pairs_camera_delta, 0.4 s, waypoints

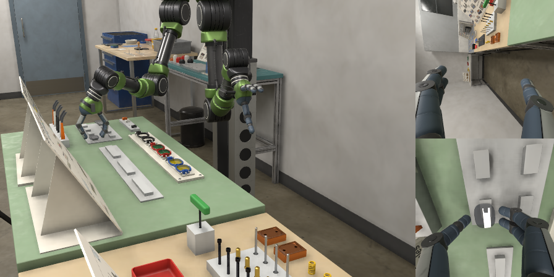R -458 -17 1824, 2 95 30, 90 -14 41, 49, tips 0 -34 146, 12 33 147, -12 33 147. L 146 -90 1435, 24 57 -79, -6 82 57, 126, tips 0 75 145, 12 -74 147, -12 -74 147. Base. Camera 1429, -2 -95 -30

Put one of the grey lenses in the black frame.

R: position x=+0 y=+5 z=+1 rotation rx=-0.1 ry=+0.1 rz=+0.1 grip=-2 thumb thumb_x=+0 thumb_y=+2 thumb_z=+0 index index_x=+0 index_y=-2 index_z=+0 middle middle_x=+0 middle_y=-2 middle_z=+0 | L: position x=+0 y=+0 z=+0 index index_x=+0 index_y=+0 index_z=+0 middle middle_x=+0 middle_y=+0 middle_z=+0 | base forward=+0 left=+0 turn_left=+0.0
